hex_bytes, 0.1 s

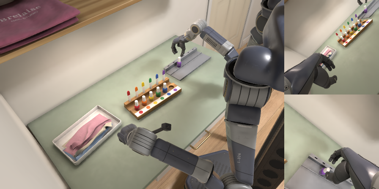R 160 775 1128, 0 100 0, -68 0 73, 33, tips 15 23 125, 23 70 125, 6 71 125, -10 41 66, -21 39 60. L -92 737 475, -4 100 7, 47 9 -88, 21, tips 15 -28 124, 23 -65 125, 6 -65 125, -10 -40 66, -21 -39 59. Base. Camera 895, -6 70 71, 100 8 0

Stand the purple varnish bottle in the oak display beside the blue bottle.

7E0809899800800800A7F800800800800800800800800800800800800800800800800800800800800800C69800800800800800800800800800800800800800800800800800800
